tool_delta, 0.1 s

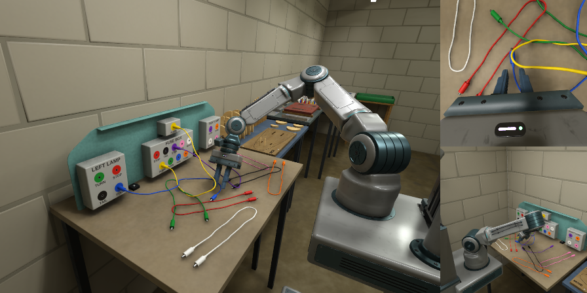R 16 454 756, -23 87 -44, -88 1 47, 21. Base. Camera 492, 2 37 93, 100 -4 0

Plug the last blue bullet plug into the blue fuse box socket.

R509500518499500500500 B500500500
